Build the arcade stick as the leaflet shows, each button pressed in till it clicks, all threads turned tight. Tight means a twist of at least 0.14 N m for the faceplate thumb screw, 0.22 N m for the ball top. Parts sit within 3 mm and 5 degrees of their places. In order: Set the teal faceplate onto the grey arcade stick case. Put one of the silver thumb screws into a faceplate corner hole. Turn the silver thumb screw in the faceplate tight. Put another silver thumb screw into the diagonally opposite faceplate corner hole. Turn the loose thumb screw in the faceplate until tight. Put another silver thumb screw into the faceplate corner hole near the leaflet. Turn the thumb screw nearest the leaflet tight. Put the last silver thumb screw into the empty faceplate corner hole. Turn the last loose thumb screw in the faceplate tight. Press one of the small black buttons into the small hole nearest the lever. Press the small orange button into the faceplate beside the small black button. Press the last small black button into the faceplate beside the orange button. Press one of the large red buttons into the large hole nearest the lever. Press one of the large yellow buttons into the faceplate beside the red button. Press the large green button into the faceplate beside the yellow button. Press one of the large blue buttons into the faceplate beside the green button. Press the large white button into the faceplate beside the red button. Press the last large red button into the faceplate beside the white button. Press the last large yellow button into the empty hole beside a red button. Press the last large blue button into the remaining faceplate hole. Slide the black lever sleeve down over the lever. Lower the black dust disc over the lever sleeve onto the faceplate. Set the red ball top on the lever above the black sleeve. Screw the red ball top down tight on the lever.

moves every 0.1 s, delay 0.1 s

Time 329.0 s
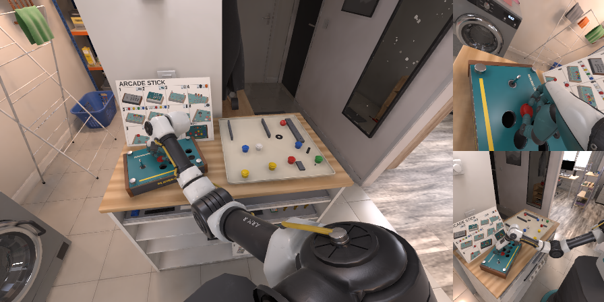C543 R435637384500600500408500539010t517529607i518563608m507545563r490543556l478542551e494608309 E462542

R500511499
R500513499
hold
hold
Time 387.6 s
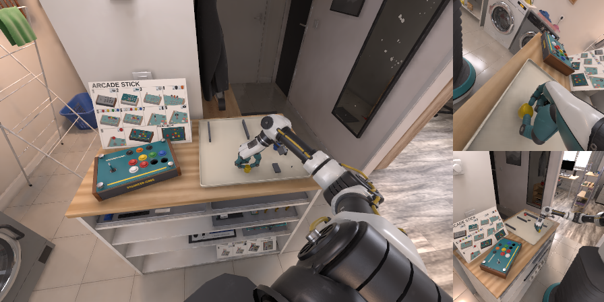C543 R523646381500600500401500486009t517529606i518564607m506543572r490540565l479539558e577597314 E462542

Ri501495499m500500497r500500497
Rt501505498i501494498m500500497l500500498
Rm500500497r500500497l500500498
hold
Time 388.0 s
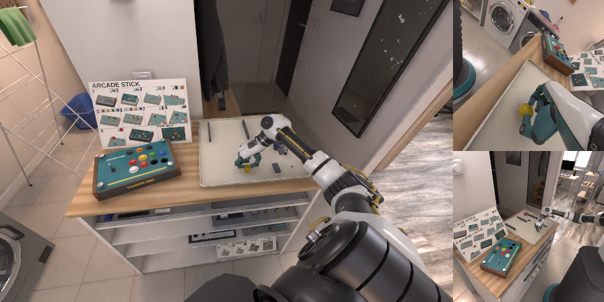C543 R523646381500600500401500486009t518529606i518564608m506543569r490540561l479539555e577597314 E462542

R499490499m500500497r500501497l500501498
R499473499
R490460500500501500500
R474457499500504500500t500505498m500501498r499501498l500501498
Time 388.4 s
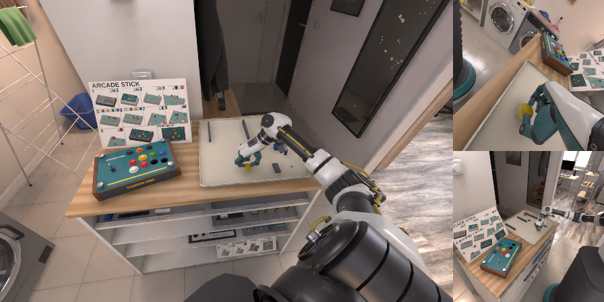C544 R523642381500600500401500486009t518529607i518564608m507543565r490541558l479540553e579594315 E462542

R457465498500505500500
R446474498500505500500
R441482499500504500500
R439486499500504500500m500501499r500502499l500501500
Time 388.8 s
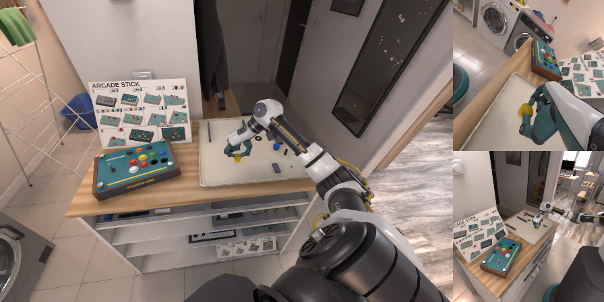C543 R510629381500600500400500492009t518529607i518564608m507544563r490542556l478541551e571598318 E462542

R440490499500504500500
R440491498500504500500
R441493498500504500500
R440493498501504500500
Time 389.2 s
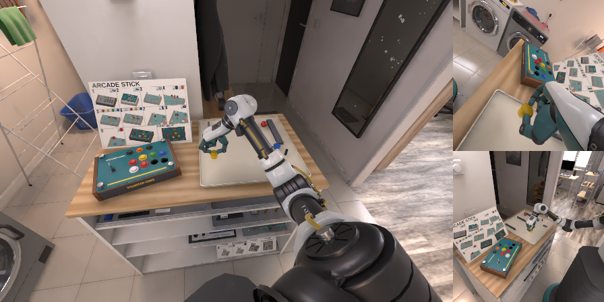C544 R486625381500600499400500497010t518529607i518564608m506545563r490543556l478542551e544608321 E462542

R441495498501504500500
R440496498501503500500
R440497498501503500500
R439498498501504500500
